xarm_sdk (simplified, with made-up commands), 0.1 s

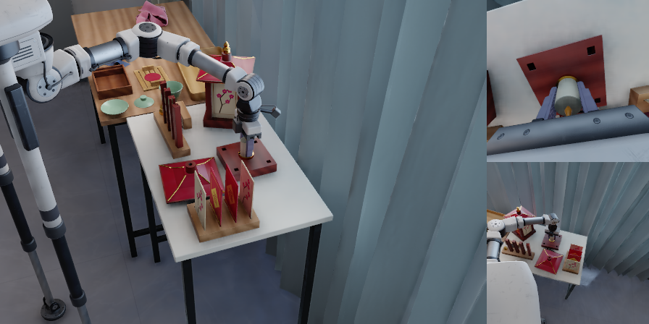R 694 -354 60, -3 1 -100, -42 -91 0, 36. Camera -260 -1274 1090, 55 54 -63, 71 -71 1
arm.set_servo_cartesian([693.9, -353.8, 59.5, 179.8, 1.8, -24.6])
arm.set_gripper_position(282)

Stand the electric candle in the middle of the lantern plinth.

arm.set_servo_cartesian([693.6, -353.7, 55.6, 179.8, 1.8, -24.6])
arm.set_gripper_position(252)
